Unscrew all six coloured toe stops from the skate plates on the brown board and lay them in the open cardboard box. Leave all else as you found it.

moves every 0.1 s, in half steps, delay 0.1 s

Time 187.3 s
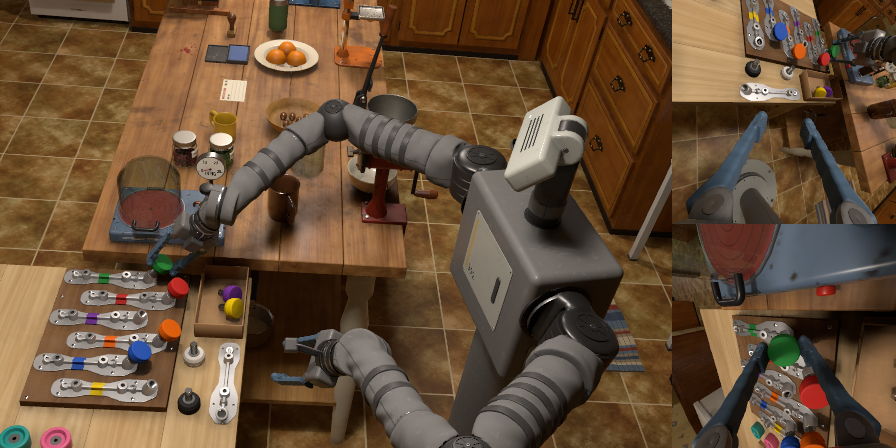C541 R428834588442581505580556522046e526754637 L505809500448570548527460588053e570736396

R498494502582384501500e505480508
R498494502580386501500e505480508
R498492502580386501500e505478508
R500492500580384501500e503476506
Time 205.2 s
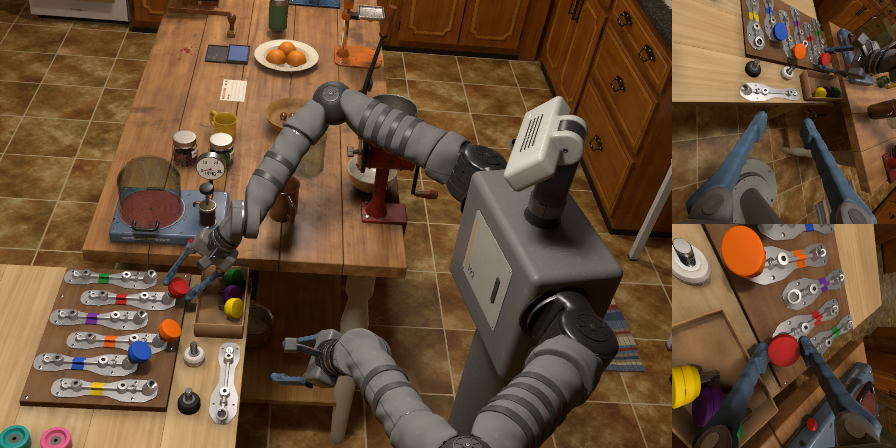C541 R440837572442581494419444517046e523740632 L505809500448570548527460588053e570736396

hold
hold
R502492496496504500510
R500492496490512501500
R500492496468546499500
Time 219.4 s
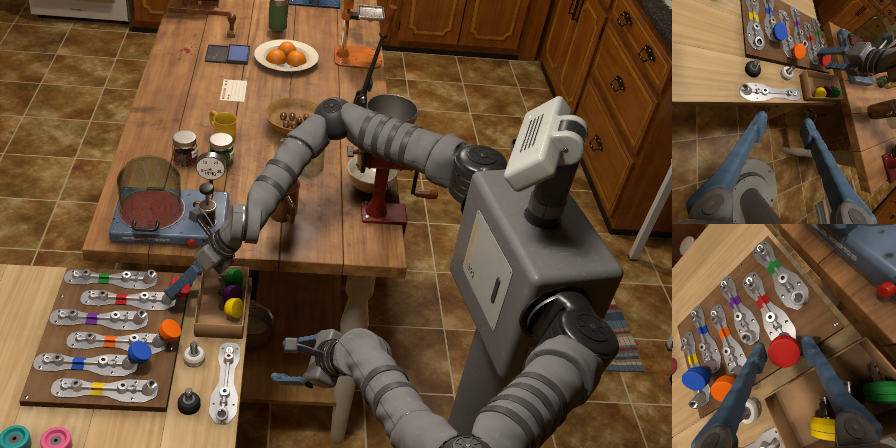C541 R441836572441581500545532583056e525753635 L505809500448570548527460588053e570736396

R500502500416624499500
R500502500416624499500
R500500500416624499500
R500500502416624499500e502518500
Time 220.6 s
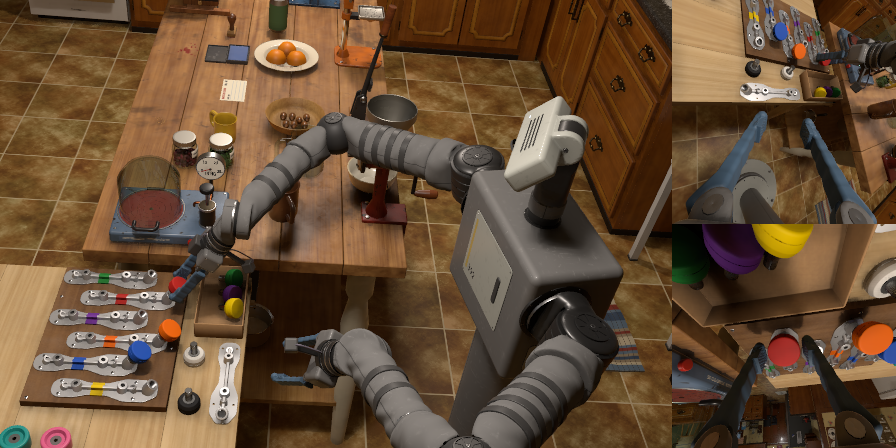C541 R441836572448585499495496400056e527763636 L505809500448570548527460588053e570736396

hold
hold
hold
hold
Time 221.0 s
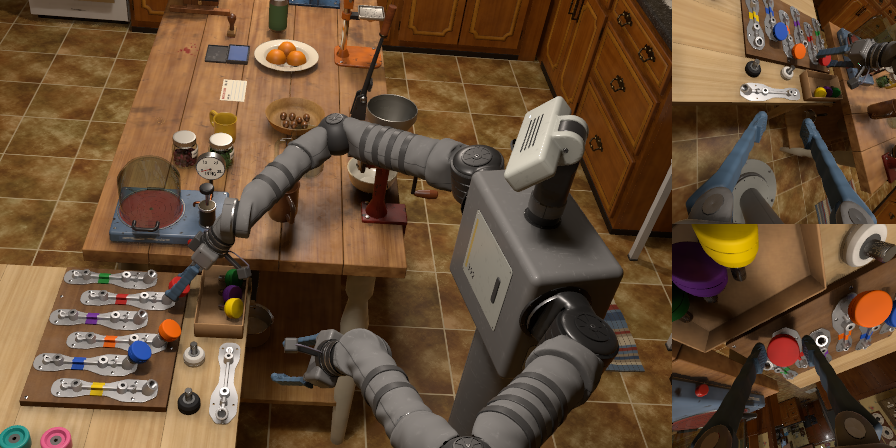C541 R441836572448585498476483404056e527764636 L505809500448570548527460588053e570736396

R500500500500498500481
R500500500502494500500
R500500502510486499500
R500500500520472500500
R500500500540442500500
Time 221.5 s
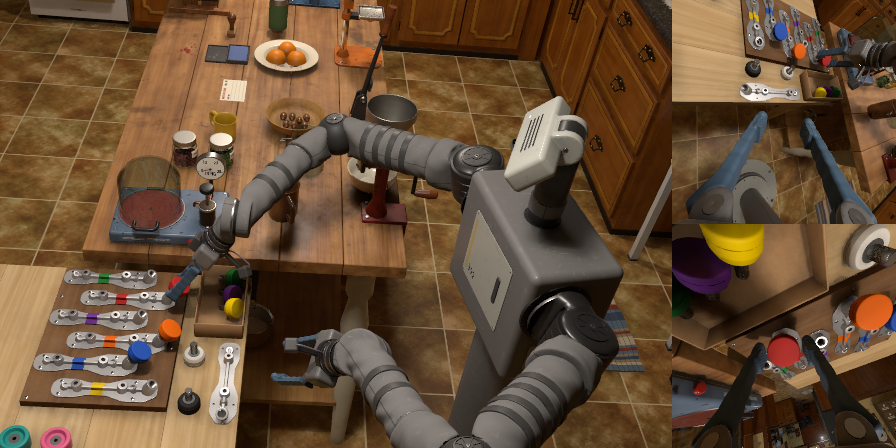C541 R441836572448585498481486403054e527764637 L505809500448570548527460588053e570736396

R500500500562412501500
R500500500576392501500
R500500502582384501500e489480489
R500500502584382501500e491478491
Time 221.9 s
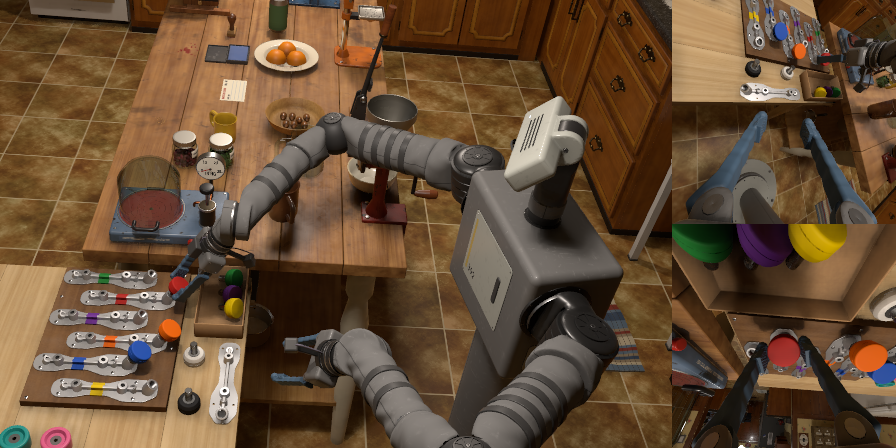C541 R441836572448585502530520407046e526762635 L505809500448570548527460588053e570736396

R500500502584380501500e493478493
R500498502584380501500
R500498502584380501500
R500496504584380501500
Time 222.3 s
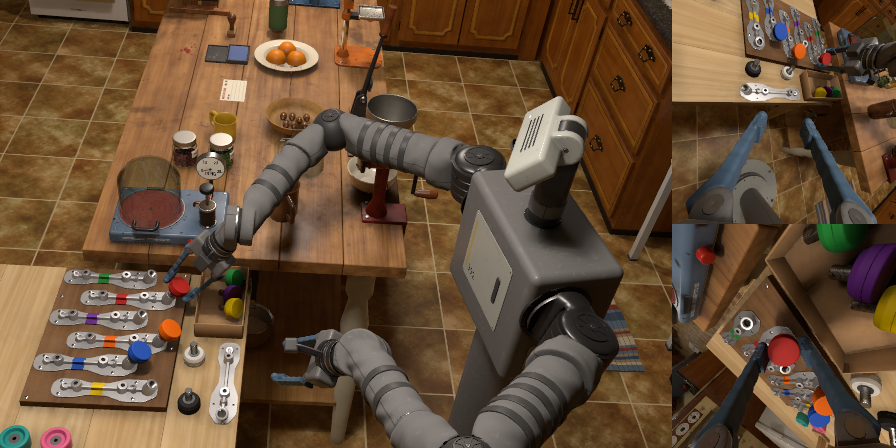C541 R441836572445583505577554466046e525759634 L505809500448570548527460588053e570736396

R498496504584380501500
R498496502584382501500e501476506
R498494502584382501500e501472506
R498494502584380503500e501470506
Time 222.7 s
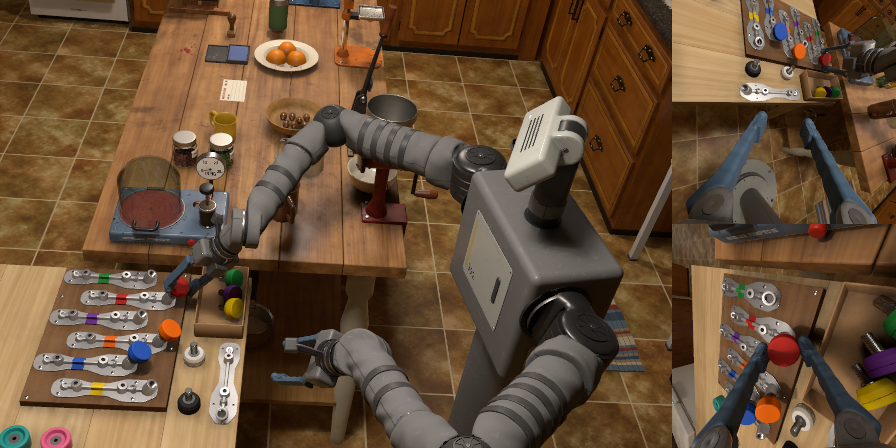C541 R441836572441580505572550549046e525756634 L505809500448570548527460588053e570736396

R498492502584380503500
R498492502584380503500
R498492500582380503500
R498492500582380501500
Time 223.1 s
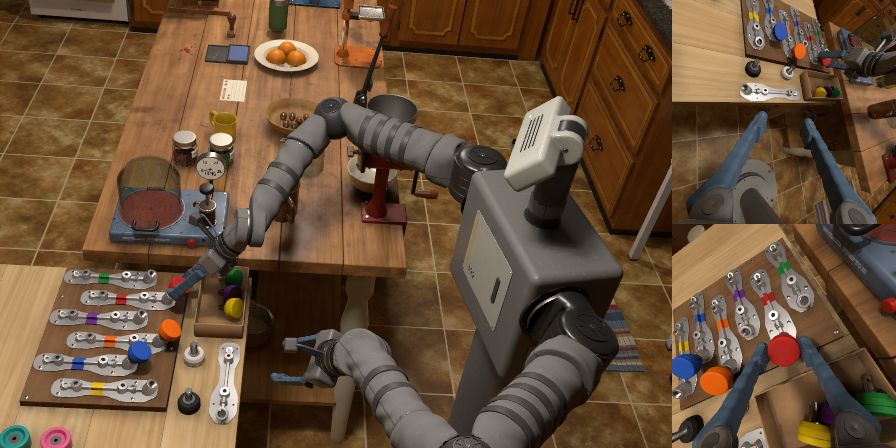C541 R441836572438578501516512598046e525752635 L505809500448570548527460588053e570736396

R498490498582380501500
R500490498582380501500e498456496
R500490498582380503500e497452492
R500492498582378501500e495450488
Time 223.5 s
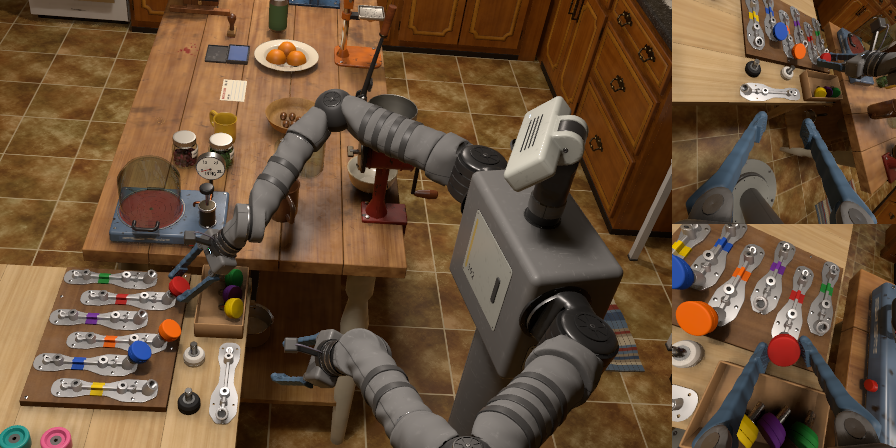C541 R441836572439579496450466580046e525746635 L505809500448570548527460588053e570736396

R500492496578386501500e493454483
R500492496556418501500e495466488
hold
hold
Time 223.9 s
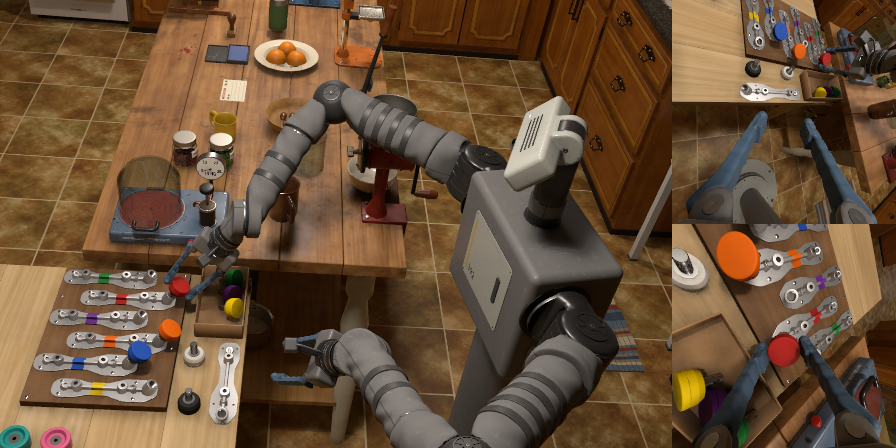C541 R441836572442581494420444521046e524739632 L505809500448570548527460588053e570736396

R502492496502494500500
hold
hold
hold
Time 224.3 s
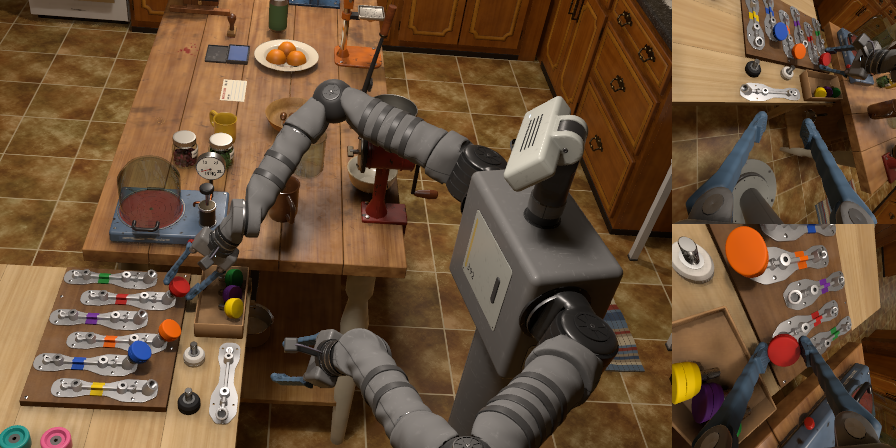C541 R441836572442581493419444516046e523738632 L505809500448570548527460588053e570736396

R502492496496504500510
R500492496490512499500
R500492496468546499500
R500494496444582499500e510544521
R500494498424610497500e510554521
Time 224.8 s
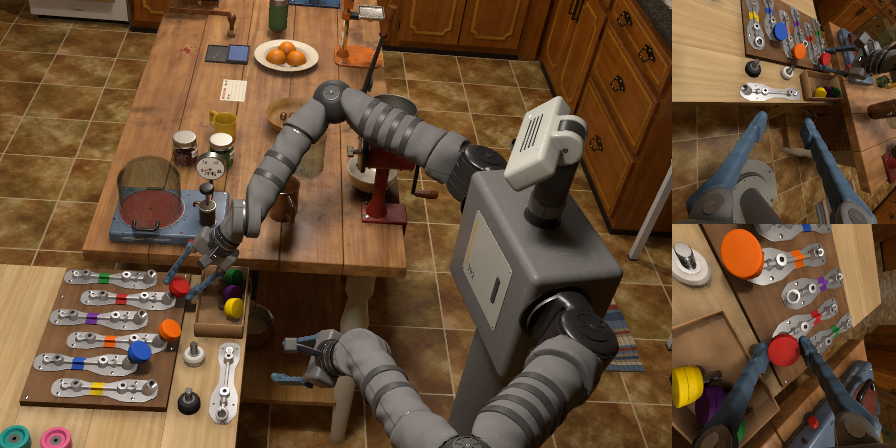C541 R441836572442581494421445525046e524739632 L505809500448570548527460588053e570736396

R502504504418622495500
R499504506416624497500
R500502502416624497500
R500504502414624496500
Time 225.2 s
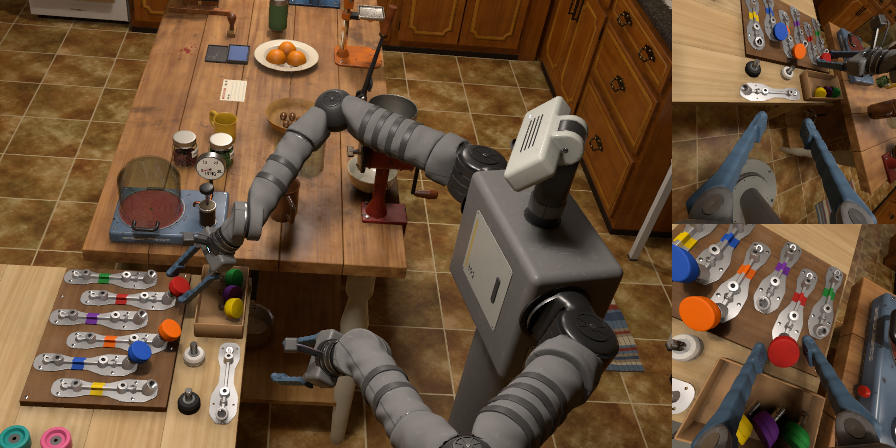C541 R441835572440580497459473587056e525747635 L505809500448570548527460588053e570736396

R500504502414622496500
R500504500414622498500
R500502500414622498500e500524500
R500502500414622498500e500520498
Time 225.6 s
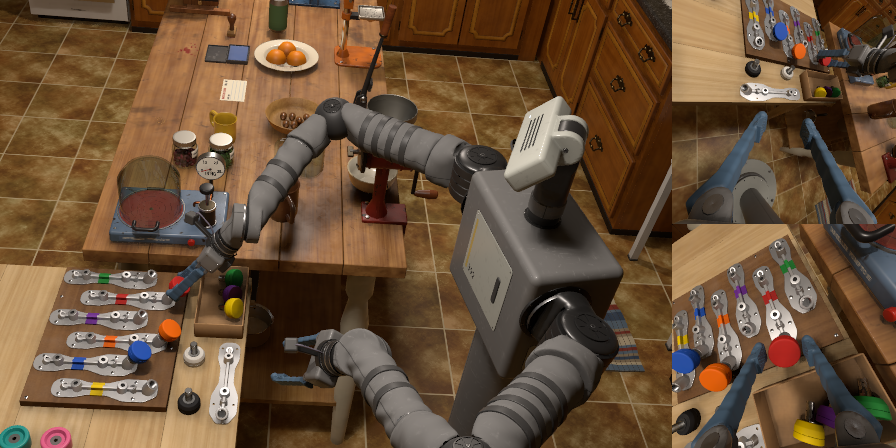C541 R441835572441580500528521593056e525753636 L505809500448570548527460588053e570736396

R500502500414622498500
R500502500414624498500
R500500502416624499500
R500500502416624499500
